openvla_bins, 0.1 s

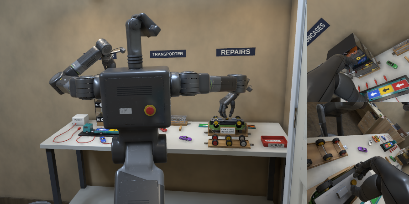R 445 81 1754, 5 96 26, -94 13 -31, 19, tips 16 30 124, 24 63 125, 6 66 125, -10 42 56, -22 42 51. L -243 -143 1753, 5 97 25, -5 26 -97, 96, tips 15 12 123, 21 -106 124, 4 -106 125, -13 -107 122, -28 -104 102. Base. Camera 669, -5 -96 -26

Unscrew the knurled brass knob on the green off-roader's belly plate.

128 126 128 128 128 128 54 128 128 128 128 128 128 128 128 128 128 128 131 129 128 130 128 128 128 128 128 128 255 128 128 128 128 128 128 128 128 128 128 128 128 128 128 128 128 128 128
